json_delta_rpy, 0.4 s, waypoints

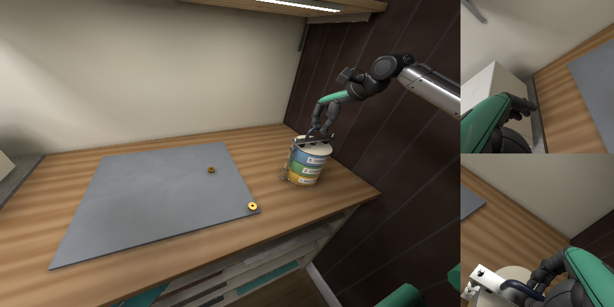R 493 -508 225, -4 4 -100, 99 -10 -4, 10, tips 15 33 124, 24 58 126, 7 58 126, -10 43 56, -22 41 51. L 418 331 313, 0 0 -100, -98 -17 0, 96, tips 15 12 123, 21 -106 124, 4 -106 125, -13 -107 122, -28 -104 102. Base. Camera 150 -34 460, 74 -32 -59, -36 -93 5

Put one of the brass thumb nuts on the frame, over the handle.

{"right": {"position": {"x": -0.1, "y": -0.1, "z": -0.2}, "grip": 0.28, "thumb": {"thumb_x": -0.1, "thumb_y": -7.0, "thumb_z": -0.1}, "index": {"index_x": -0.1, "index_y": 9.6, "index_z": 0.0}, "middle": {"middle_x": -0.2, "middle_y": 10.4, "middle_z": -1.0}, "ring": {"ring_x": 0.0, "ring_y": -1.0, "ring_z": 4.0}, "little": {"little_x": 0.0, "little_y": -1.0, "little_z": 3.0}}, "left": {"rotation": {"roll": -0.1, "pitch": 0.0, "yaw": -0.1}}, "base": {"forward": 0.0, "left": -0.1, "turn_left": 0.0}}
